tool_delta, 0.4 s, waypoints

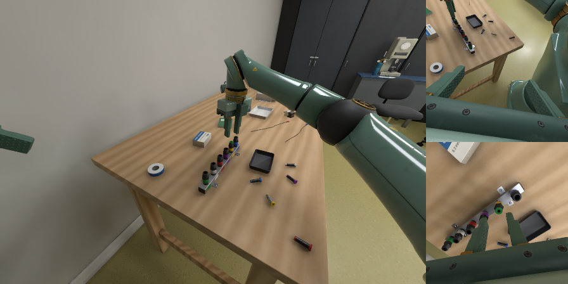R 68 271 478, -2 100 -1, 82 2 58, 33. L -211 103 93, 71 64 29, 33 6 -94, 110. Camera 1185, 0 55 84, 100 0 0

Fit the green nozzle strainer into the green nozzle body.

R501500502498499501500 L500500500
